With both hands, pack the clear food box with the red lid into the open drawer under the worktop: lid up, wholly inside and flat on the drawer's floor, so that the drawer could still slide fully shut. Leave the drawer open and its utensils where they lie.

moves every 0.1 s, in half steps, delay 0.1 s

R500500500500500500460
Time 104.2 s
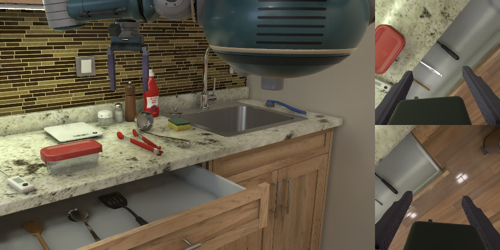C515 R547529511500600500599500486080e592482482 L459544500500600500599500486080e435493451

R490506500504500505460 L492502503501498502500
R476514501507498512460 L479506509504494502500
R457524503513496520500 L463512514507488502500
R441532506518496526460 L451518518508484504500
R431538506522496531460 L442520520509482505500e502526486
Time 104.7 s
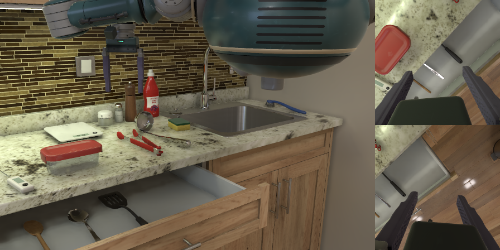C515 R541533512491599506599510488059e594485482 L454546502499600503600501491080e435497450

R428540505521494534460 L439520520512482506500e500516484
R431538506521492534460 L438518518514482505500
R431538506521492534464 L437518516514482505500
R434538506520492535500 L438516515514482505500
R434538506520492535500 L437516514514484505500
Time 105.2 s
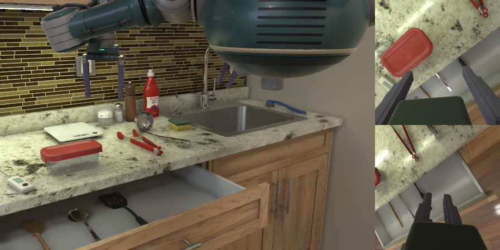C515 R523543513462590523592539497014e597496481 L439551507494599513600505507080e436504446

R435536505520490535500 L436514512515484503500
R438536505520490532500 L436514509514484502500
R439538507519490534500 L437514507516484500500
R441538508519488534500 L435512505516484500500
R447536506517490532500 L440510501516486500500
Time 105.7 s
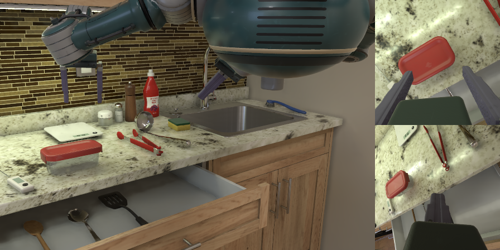C515 R506553515434568532574565515000e597513476 L421555509491596525597503523080e438510441

R455530507515490529500 L447508501516488500500
R464524506511492524500 L459506499513492500500
R474518505508494517500 L469504499508494501500
R484510502506496511500 L482502499504496499500
L490502500
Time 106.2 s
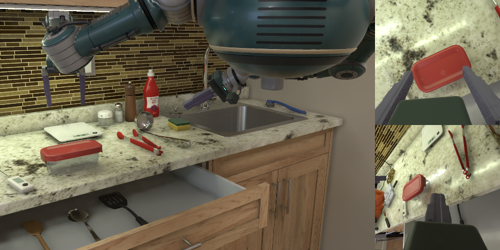C515 R497559516421552533560576526000e595520473 L411556509489594533595500530080e439513439

hold
hold
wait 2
R500502500
R500510500e499512498 L500510500e498506497
R500524500e499528498 L500524500e498522497
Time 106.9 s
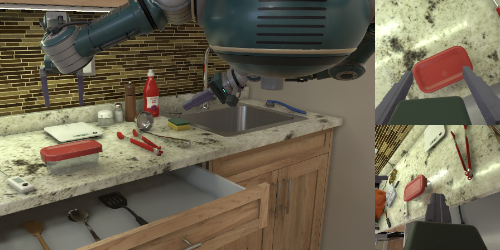C515 R497559516420551533559576527000e594520472 L411556509489594534595500530080e439513439

R500540500e499542498 L502542499e499540498
R500552500e497548500 L502552499e502548499
R500556500e496548498 L500556500e502550499
R500552500e497546500 L500552500e502548499
R500548500e499546498 L501546502e500546500
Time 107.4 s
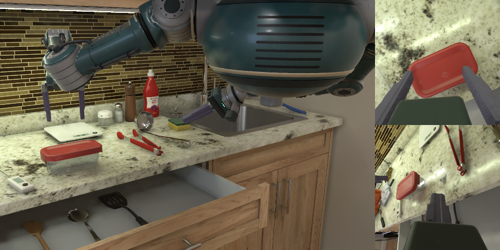C515 R497571516420551533559576527000e594530472 L411568509490594534595500530080e439522439

R500542500e500544500 L500542500e500544500
R500540500e500542500 L500542500e500542500
R501540502e500542500 L498540501e500542500
R501538502e501540502 L500536500e500540500
R500528500e502538503 L500526500e497536500
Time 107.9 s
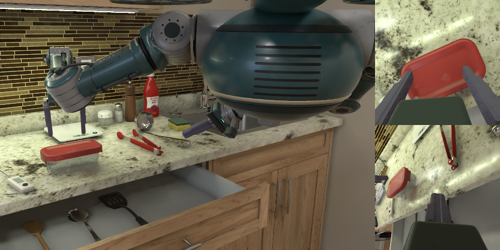C515 R497581516420550533559576527000e594541472 L411579509490594534595500530080e439533439

L500514500
hold
hold
hold
hold
hold
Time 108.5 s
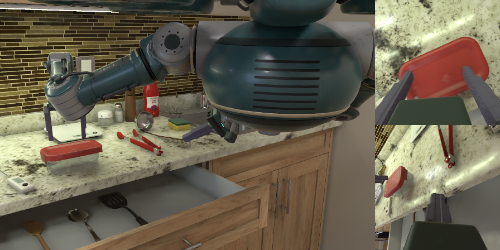C515 R497584516420551533559576527000e594546472 L411581509490594534595500530080e439537439

L498516501501500502500
L498538504504498502500
L500546503
L500534503
L498518501
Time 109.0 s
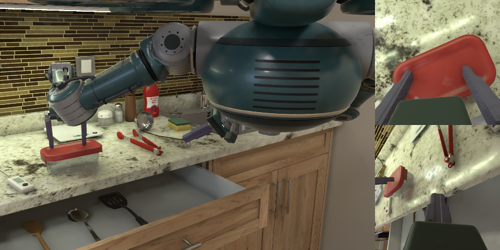C515 R497584516420551533559576527000e594546472 L411588510488593535595500531080e440540438

L500514500
L507514499500502500500
L514512499500506500500
L530512502500510500500
L544512504499516498500
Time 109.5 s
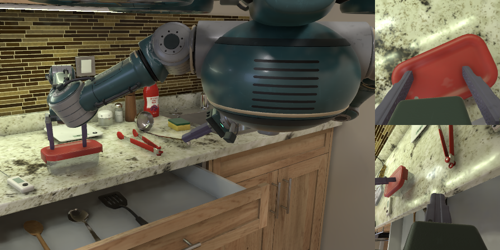C515 R497584516420550533559576527000e594546472 L411588510489592537596500529079e440541438

L561512506499524498500
L575512508499530498500
L586512509499532498500
L590512511499534498500
L591512513499536498500
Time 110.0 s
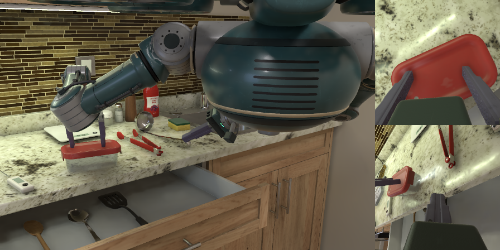C515 R497584516420550533559576527000e594546472 L427588513497592539600500508079e441543436

L590512514499536498500
L591512515499536498500
L591510515499534498500
L592510517499534498500
L590510518499534498500
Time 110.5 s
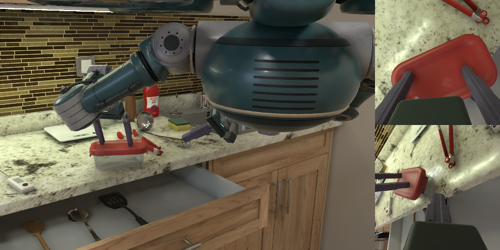C515 R497584516420550533559576527000e594546472 L447588518508592539598500479079e442543439

L583510519500534500500
L574510516500530500500
L558510513499522498500
L545510508499516498500
L531510504500510500500
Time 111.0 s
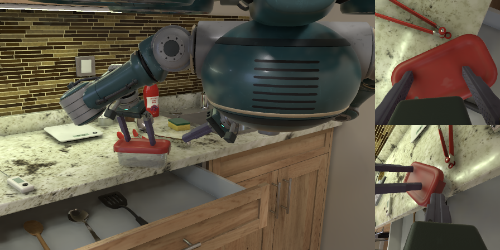C515 R497584516420550533559576527000e594546472 L464588523517592536590500457079e442543447

hold
hold
hold
L503500498
R500502500 L502490499497500500460
L496480501500500500460
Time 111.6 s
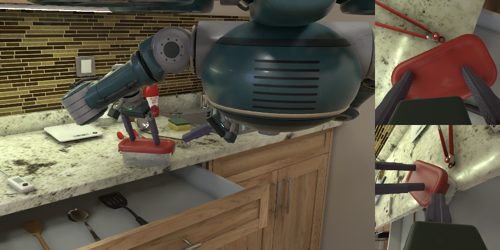C515 R497584516420551533559576527000e594546472 L467588523518592535589500454080e443543449

R497500502503498500500 L485474504502500499460
R497504505509494498500 L467484503503500495460
R496506508513490497500 L448496505503500490460
R496506508515490496500 L438504505503500490460
R497506510515490496500 L437504507503500490460
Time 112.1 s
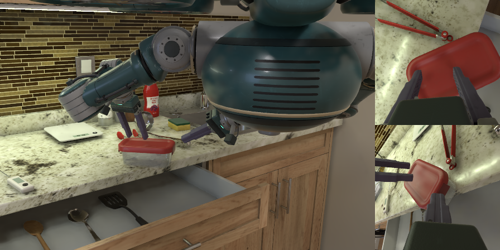C515 R496585517419549532559573534000e593545473 L459585524523590537589496454045e441541448

R497506505516492495500 L437504507504498489460
R495504504518494496500 L439504507503498488500
R494506502516496498500 L447506506503498490500
R498506504513498497500 L454504506502500493500
R500504503510500497500 L462504504502500496500
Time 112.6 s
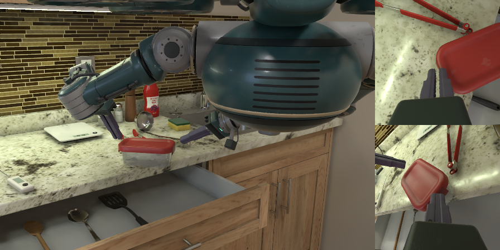C515 R495586519419547534558566547000e592544473 L444586526531587539588489454000e441540449

R498502501506500498500 L474502503500500497500
L486502501
hold
hold
hold
R497516500503500500500 L504516499
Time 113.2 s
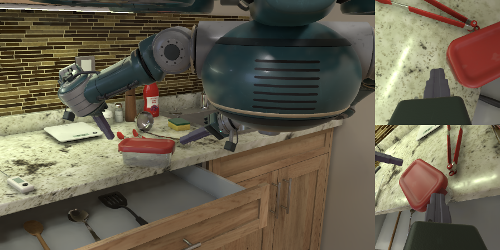C515 R495586519419547536559563550000e591545472 L440586526533586539588488454000e441538451

R495530497504498499500 L509530498
R493540495503498498500 L510538497
R492534496503498498500 L509534498500502500500
R487526500 L513526497
R483514501 L518516496
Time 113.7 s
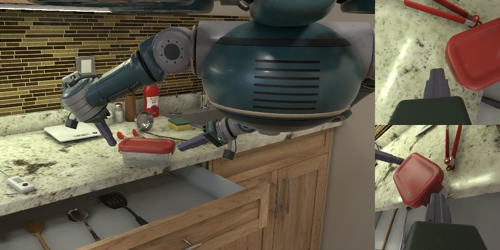C515 R494593518419547536559562552000e588547471 L441592526533586539588488454000e442541451

R482506504 L518506496
R485502504 L514502499
R490500503 L512500499
R490498500 L512498499
R492490499 L512492499
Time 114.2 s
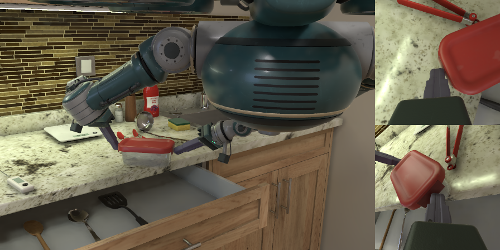C515 R490595519420547537560561552000e583545472 L444594525532586540588489454000e443543449

R490482497 L510484500
R490472497 L509476498
R489468496 L509472498
R490476497 L509480498
hold
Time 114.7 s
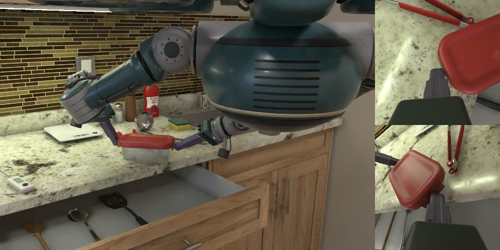C515 R490591519420548537560561552000e585545472 L444590525531586540588489454000e442541448

hold
hold
R500494490500498497500 L517498489499500496500
R510492484501498494500 L527496479499498493500
R524492479500496490500 L541498465500496490500
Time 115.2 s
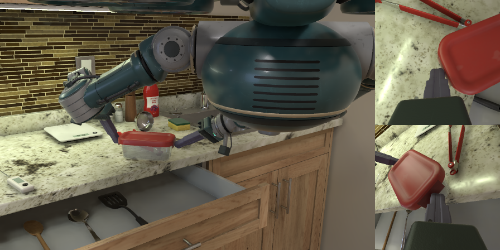C515 R491590519421549537561560552000e586545472 L445589524531586540588489455000e442541448

R535492473499494486500 L551498455499494488500
R547492469498492481500 L564500445497490487500
R553498464497492477500 L570504437499488486500
R556508464500492474500 L575514434499488486500
R554518465500492474500 L573522435499488486500
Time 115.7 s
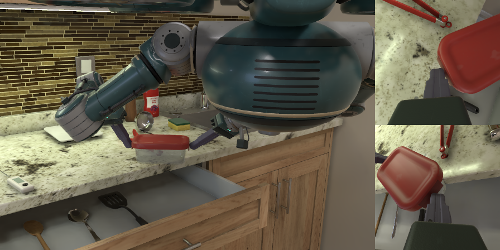C515 R504589512429562533568549554000e597544473 L457589512534584543591482464000e444547434

R549532469500492474500 L570536440500486487500
R543544474502492476500 L564548445500486490500
R534560479503492478500 L554562455500486490500
R526570485504492479500 L547572463499486493500
R517580489504492479500 L539582469499488496500
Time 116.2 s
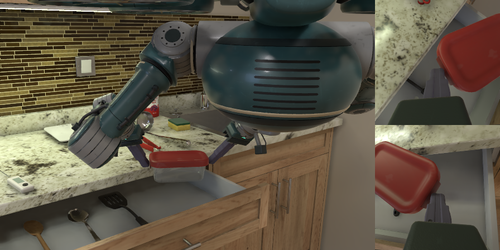C515 R518602506445577531575530558000e603543473 L471602498532582548595476478000e458556413

R511582491504494482500 L532586475499488498500
R502576493503498485500 L523580484500490500500
R499570493505500486500 L519574488498492501500
R496558495503500488500 L515562493498496501500e534518501
R493548495503500490500 L512550496498498501500e528516503
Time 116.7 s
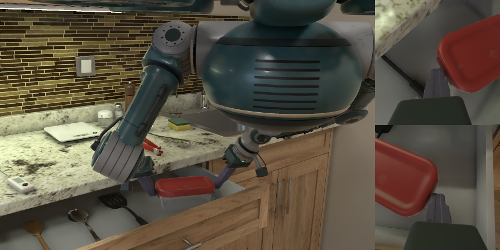C515 R521620505456584533578517560000e597547471 L475620493526582550597478487000e467560409

R492536496502502493500 L510540500500498503500
R491528495502502496500 L510532500
R491520495 L510524503
R489514496 L508516504
R489510496500498503500 L507512502
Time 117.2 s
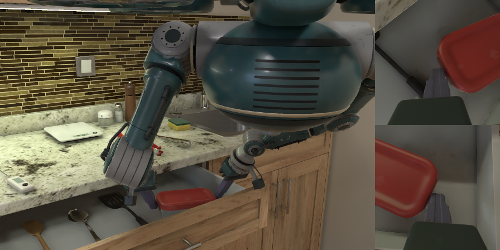C515 R522628505463586535581511558000e591551468 L476629493523583550597480489000e472562410

R489508496 L507510502
R491504495
L510504503
hold
hold
hold
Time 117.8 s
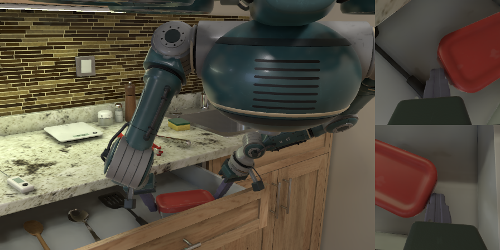C515 R521629506462585536580511558000e590552467 L475630493523583550597480489000e472563411

R500506497 L503500500
R509504498 L493500498
R514498502 L489494496
R517484505 L486484495
R514466505 L488468497
R510450503500500500540 L490452497500500500540
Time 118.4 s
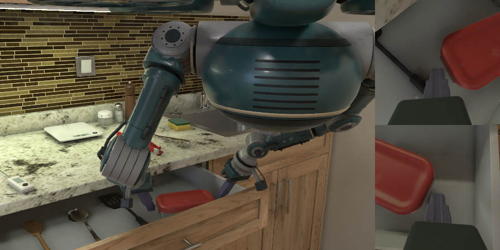C515 R523628506461585535580512559000e593551468 L473629492524583550597479488000e470562410

R508432501500500500540 L490432497502500499540
R510420503500500500540 L492420499500502497540
R510424503500500500540 L492424499500502497540
R505440503499500498540 L494440499499500498540
R503466500499500498540 L498466497500500500540
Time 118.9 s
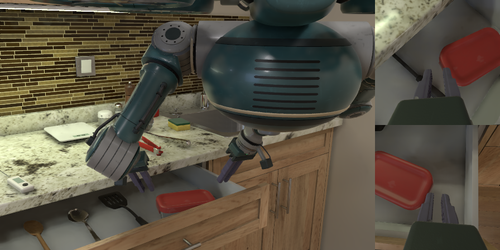C515 R526612507461585535580512559016e600543473 L471612492525583550597478487022e465557407

R501488502500500500540 L499488498500500500540
R502500499500500500540 L500500500502500499540
R500502500500500500537 L501500502
hold
hold
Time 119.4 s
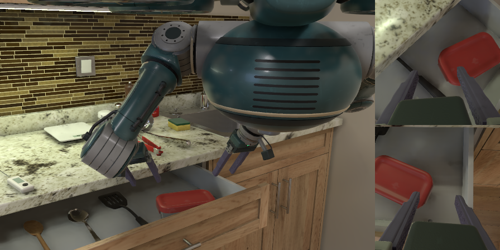C515 R526607507462586535580512559061e601541474 L471608491525582551597478488067e464555406

hold
hold
hold
hold
hold
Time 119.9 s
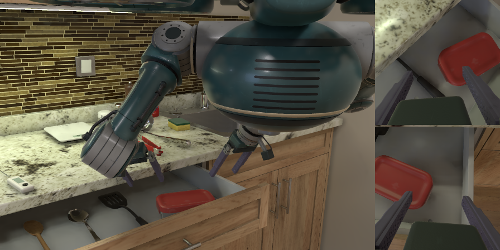C515 R526607507462586535580512559080e601541474 L471608491525582551597478487080e464555406

hold
hold
hold
hold
hold
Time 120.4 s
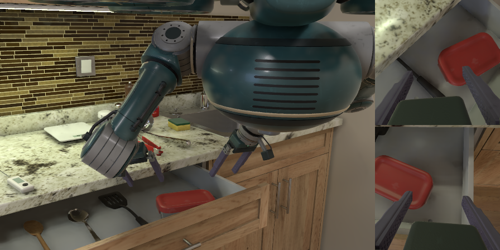C515 R526607507462586535580512559080e601541474 L471608491525582551597478487080e464555406

done
